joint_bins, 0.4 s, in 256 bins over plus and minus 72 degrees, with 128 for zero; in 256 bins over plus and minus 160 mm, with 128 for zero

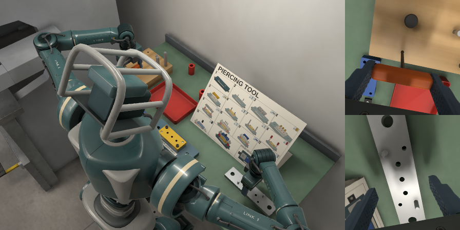R joints 98 81 -116 128 -100 76 -34, 324 -331 57, 0 -1 -100, -99 13 0, 76. L joints 122 75 -122 112 -84 86 -62, 399 373 159, 1 1 -100, 99 -11 1, 79. Torso joints 418. Base. Camera -225 -448 1160, 44 41 -80, 66 -75 -2

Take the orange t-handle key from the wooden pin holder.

128 128 128 128 128 128 128 176 135 126 135 127 135 140 130 162 128 128 128 128
